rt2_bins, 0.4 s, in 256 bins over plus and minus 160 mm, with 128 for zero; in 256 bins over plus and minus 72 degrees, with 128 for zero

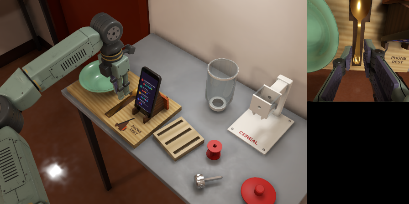R 727 260 89, 1 -2 -100, -11 -99 2, 21. Base. Camera 209 -290 853, 52 42 -74, 58 -81 -5

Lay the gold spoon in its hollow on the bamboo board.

0 116 147 195 128 129 128 124 128 128 128
